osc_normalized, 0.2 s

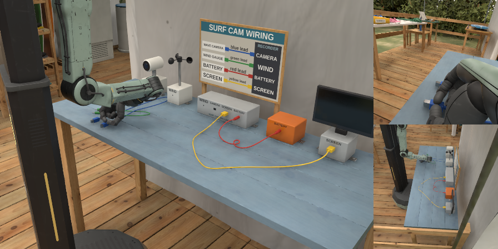R 182 186 814, -53 -5 -85, -37 91 17, 0, tips 23 45 129, 25 68 130, 8 53 89, -13 49 79. Base. Camera -219 -1259 1491, 43 80 -42, 88 -48 0

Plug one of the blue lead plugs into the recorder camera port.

[-0.005, 0.016, 0.030, -0.042, -0.026, 0.000, 0.99, 0.000, 0.000, 0.000, 0.000, 0.000, 0.000, 0.000, 0.000, 0.000, 0.000, 0.000, 0.000, 0.000, 0.000, 0.000]
